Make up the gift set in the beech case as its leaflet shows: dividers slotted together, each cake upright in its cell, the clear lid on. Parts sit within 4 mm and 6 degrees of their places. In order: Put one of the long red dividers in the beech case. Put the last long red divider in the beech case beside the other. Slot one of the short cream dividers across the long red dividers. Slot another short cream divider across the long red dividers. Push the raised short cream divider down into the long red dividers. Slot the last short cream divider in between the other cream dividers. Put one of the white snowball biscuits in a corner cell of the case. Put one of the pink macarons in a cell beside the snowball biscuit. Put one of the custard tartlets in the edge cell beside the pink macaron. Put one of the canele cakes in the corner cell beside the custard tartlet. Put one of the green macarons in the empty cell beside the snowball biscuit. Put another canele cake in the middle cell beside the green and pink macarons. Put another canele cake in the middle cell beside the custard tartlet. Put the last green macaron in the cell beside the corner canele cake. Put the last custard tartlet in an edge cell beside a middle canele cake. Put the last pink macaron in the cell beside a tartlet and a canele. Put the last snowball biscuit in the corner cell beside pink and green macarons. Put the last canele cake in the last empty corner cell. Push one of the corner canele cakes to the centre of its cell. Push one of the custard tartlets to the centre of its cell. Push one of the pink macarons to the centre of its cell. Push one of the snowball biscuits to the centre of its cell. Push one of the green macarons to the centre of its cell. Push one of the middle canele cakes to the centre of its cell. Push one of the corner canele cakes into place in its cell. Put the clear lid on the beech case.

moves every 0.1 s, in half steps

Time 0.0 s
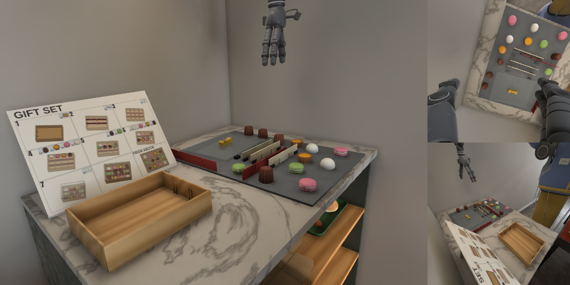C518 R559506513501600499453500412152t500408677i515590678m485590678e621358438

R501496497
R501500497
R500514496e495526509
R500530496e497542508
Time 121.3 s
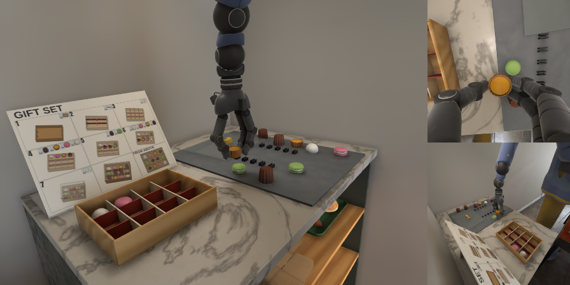C518 R508566432501600500578499562037t500470676i515531678m485529678e529376393

R386498449499490503500
R387496449499490503500
R387496449501492502500
R386496449500492500500
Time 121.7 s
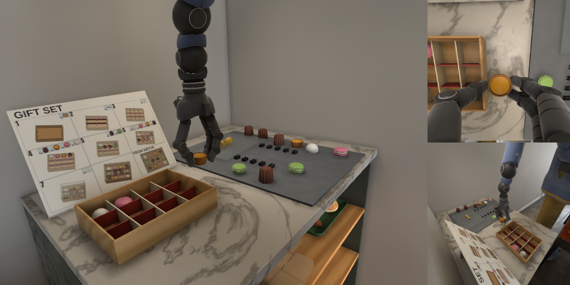C518 R483566422500600500574500567037t500470676i515531678m485529678e520378392

R387498451498494501500
R387500451499494503500e444526503
R395504454499494503500
R407510457501496502500
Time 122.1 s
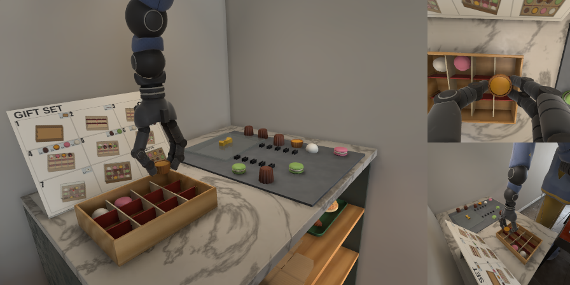C518 R459567413501600500571500571037t500470676i515531678m485529678e508381391

R430512468501498502500
R459512480499498503500
R484506490499498503500
R498500496
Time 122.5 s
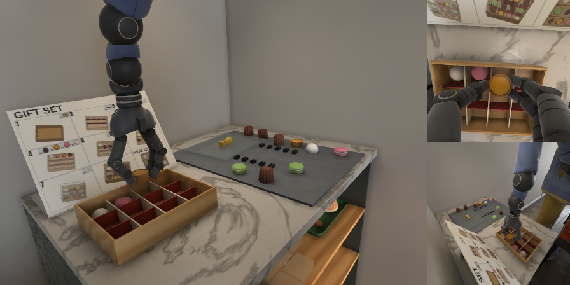C518 R448570408500600500570500572037t500470676i515531678m485529678e503386392

hold
hold
hold
hold
R504496500
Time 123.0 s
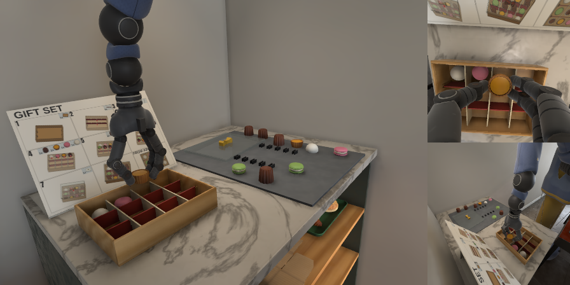C518 R448570408500600500570500572037t500470676i515531678m485529678e503386392

hold
R504496500
hold
hold
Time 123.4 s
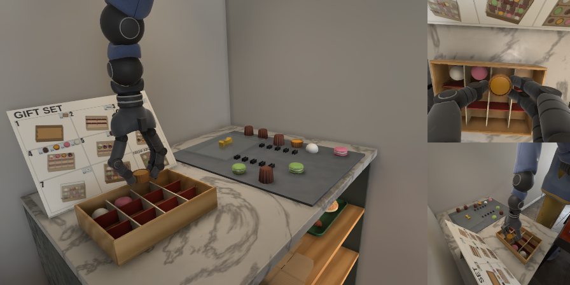C518 R448570408500600500570501572037t500470676i515531678m485529678e503386392

hold
R503512496502500499500
R503526496
R503534496
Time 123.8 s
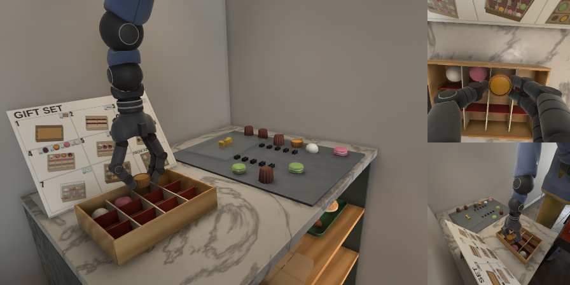C518 R448574408500600500570500572037t500470676i515531678m485529678e501388394

R502530499500500500500
R504516498
hold
hold
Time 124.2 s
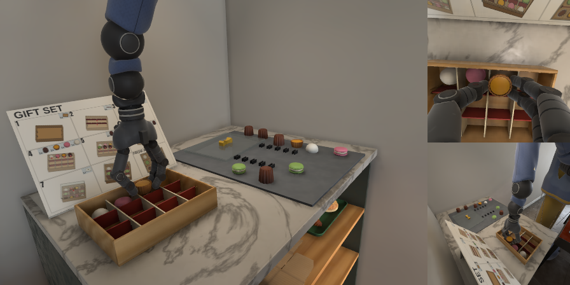C518 R449577408500600500570500572037t500470676i515531678m485529678e500392396

hold
hold
R502498499
Rt500501500i500498500
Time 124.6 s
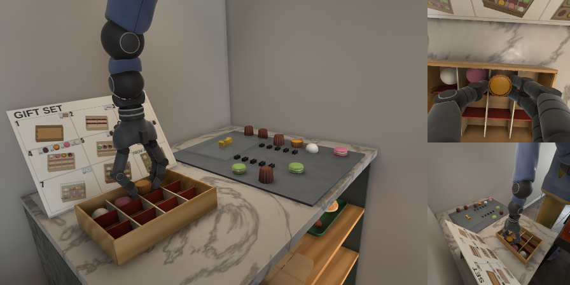C518 R449577408500600500570500572037t500470676i515531678m485529678e500392396

Rt500499500i500499500
R502494499t500498500i500501500m500502500
Rt500497500i500503500m500503500
R501494497t500496500i500504500m500505500
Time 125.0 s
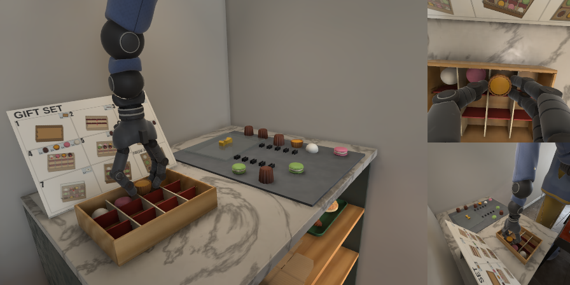C518 R449577408500600500570500572042t500467676i515533679m485531678e500391396

R503494496t500492500i500508500m500509500
R504486498t500485500i500515499m500516500
R502474499t500484500i500515499m500517500
R509462500t500488500
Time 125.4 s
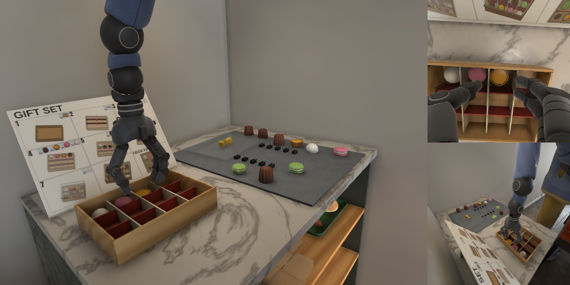C518 R448574408500600500570500572072t500452677i515547678m485546678e501389395

R521454503e514472484
R546462508e524472486
R580480516500502500500t500499500e536482500
R607496523500504500500e546490511
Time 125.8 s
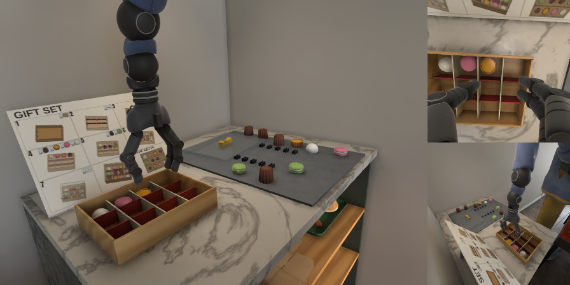C518 R461568411500600501570500571079t500449676i515550678m485550678e508382391

R623502528500506500500e548490512
R628504528499506498500
R627500526499506498500
R628498528500506500500
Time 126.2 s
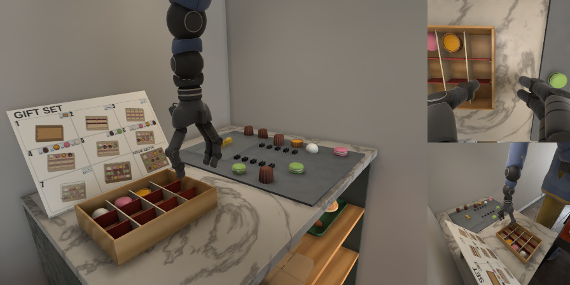C518 R487569417500600500573500568079t500448676i515550678m485550678e519379392

R628500528500506500500
R630502527499506498500e536500509
R630502527501506497500e529502510
R623500528502504499500e533504513
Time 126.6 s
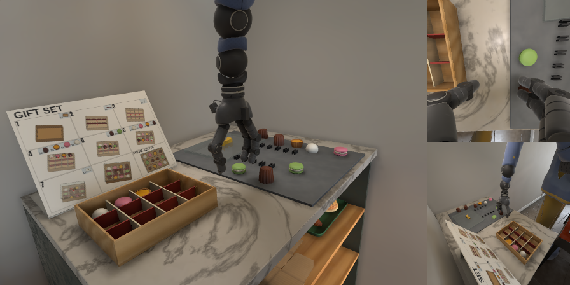C518 R514570422500600500576500565079t500448676i515550678m485550678e529377393

R620500526502504499500
R601500519
R569500513499502498500
R538498508
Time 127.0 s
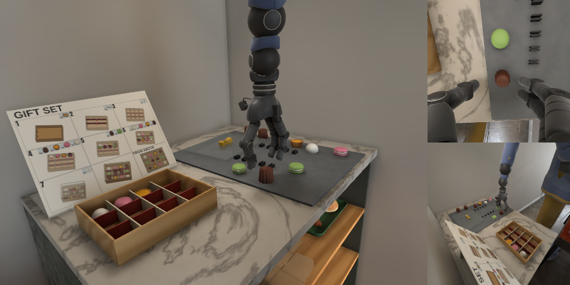C518 R533570426500600499577501563079t500448676i515550678m485550678e536377394

R514498502
hold
hold
hold
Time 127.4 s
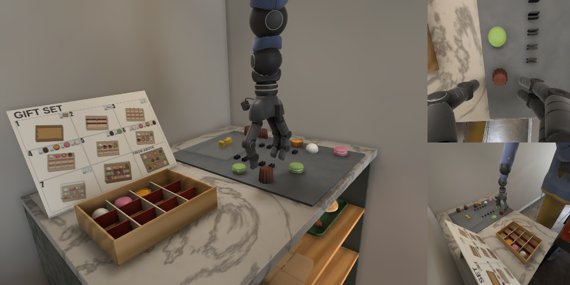C518 R533570427500600500577500563079t500448676i515550678m485550678e536377395

hold
hold
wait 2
R501510497t500509500i500492500m500492500
R501524497501500502500t500512500i500488500m500488500
